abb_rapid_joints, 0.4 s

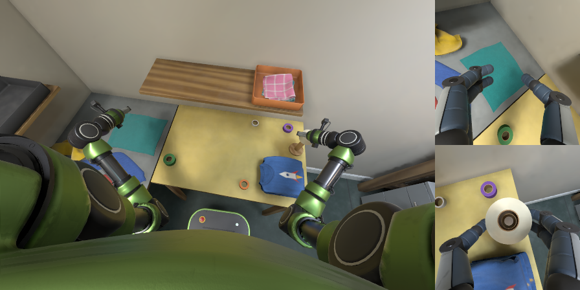R joints 31 6 106 48 -94 71, 562 -387 155, 51 -11 -85, -21 -98 0, 64, tips 0 -39 145, 12 42 147, -12 41 147. L joints 47 -1 126 50 -79 88, 488 503 270, 59 40 -71, 70 -69 20, 47, tips 0 33 145, 12 -31 146, -12 -32 147. Torso joints 663. Base. Camera 96 8 869, 45 6 -89, 13 -99 0
T_ROB_R: MoveAbsJ [30.9,5.9,105.5,47.6,-94.2,70.6], vmax, fine, tool0;
T_ROB_R: g_MoveTo 63.7;
T_ROB_R: Set_thumb [0.0,-39.3,145.1];
T_ROB_R: Set_index [11.5,41.8,146.6];
T_ROB_R: Set_middle [-11.5,41.1,146.5];
T_ROB_L: MoveAbsJ [47.0,-1.4,126.3,49.9,-79.4,88.1], vmax, fine, tool0;
T_ROB_L: g_MoveTo 47.1;
T_ROB_L: Set_thumb [0.0,32.7,145.3];
T_ROB_L: Set_index [11.5,-31.2,146.3];
T_ROB_L: Set_middle [-11.5,-31.7,146.7];
Set_torso [663.1];
Set_base [0.0,0.0,0.0];

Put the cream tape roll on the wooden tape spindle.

T_ROB_R: MoveAbsJ [30.8,5.4,104.1,47.5,-92.8,69.2], vmax, fine, tool0;
T_ROB_R: g_MoveTo 49.2;
T_ROB_R: Set_thumb [0.0,-23.0,142.3];
T_ROB_R: Set_index [11.5,28.1,144.8];
T_ROB_R: Set_middle [-11.5,28.4,144.8];
T_ROB_L: Set_thumb [0.0,32.9,145.3];
T_ROB_L: Set_index [11.5,-31.5,146.3];
T_ROB_L: Set_middle [-11.5,-31.3,146.7];
